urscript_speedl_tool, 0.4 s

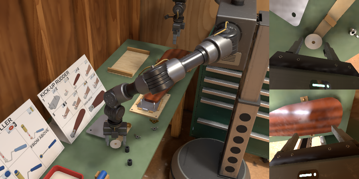R 283 921 1832, 0 100 0, 33 0 95, 110. L -87 1100 1054, 0 100 0, 100 0 -1, 71. Base. Camera 1124, 0 59 81, 100 0 0

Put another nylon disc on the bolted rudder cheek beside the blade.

speedl(in_tool([0.000, 0.000, 0.000, 0.00, 0.00, 0.00]), a=5) # right
rq_move(0) # right
speedl(in_tool([0.000, -0.001, -0.011, 0.00, 0.00, 0.00]), a=5) # left
rq_move(151) # left
set_base([0.000, 0.000, 0.000])
